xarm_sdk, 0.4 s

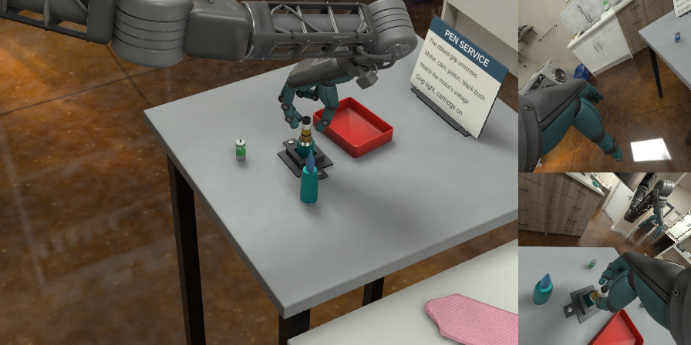R 442 -592 83, -1 4 -100, -38 92 4, 25, tips 15 27 124, 24 67 126, 6 67 125, -10 41 66. L 381 -77 137, 0 0 -100, -100 0 0, 96, tips 15 12 123, 21 -106 124, 4 -106 125, -13 -107 122. Camera -370 -1308 916, 53 54 -66, 71 -70 -1
right.set_servo_cartesian([442.3, -591.9, 83.0, 177.6, 0.3, -157.5])
right.set_gripper_position(225)
right.move_thumb(15.2, 26.9, 123.9)
right.move_index(24.0, 67.1, 125.5)
right.move_middle(6.4, 67.5, 124.8)
right.move_ring(-9.8, 40.6, 65.9)
left.set_servo_cartesian([381.3, -77.4, 137.5, -180.0, 0.0, -90.0])
left.set_gripper_position(850)
left.move_thumb(15.0, 12.0, 123.1)
left.move_index(21.1, -105.6, 124.2)
left.move_middle(4.0, -106.2, 125.3)
left.move_ring(-12.6, -106.9, 121.5)

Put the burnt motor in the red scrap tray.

right.set_servo_cartesian([442.5, -591.0, 62.0, 177.4, 0.1, -142.2])
right.set_gripper_position(224)
right.move_thumb(14.9, 26.9, 124.3)
right.move_index(24.0, 67.8, 125.5)
right.move_middle(6.6, 67.4, 125.3)
right.move_ring(-9.8, 40.6, 66.0)
left.set_servo_cartesian([381.3, -77.3, 137.1, -180.0, 0.0, -90.0])
